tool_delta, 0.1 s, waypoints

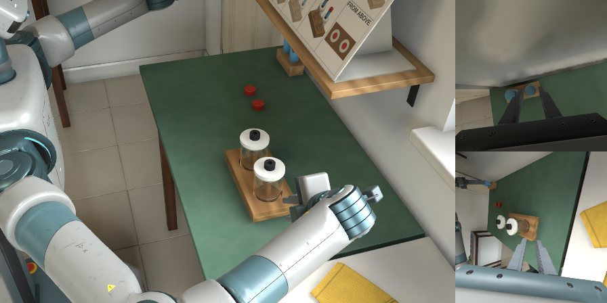R 140 777 713, -20 71 68, 20 71 -68, 26. L 218 820 1458, 33 94 6, 20 -1 -98, 42. Base. Camera 1720, 1 66 75, 100 -1 0

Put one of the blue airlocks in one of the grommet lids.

R500500500500500500500 L501500529500500500500 B500500500
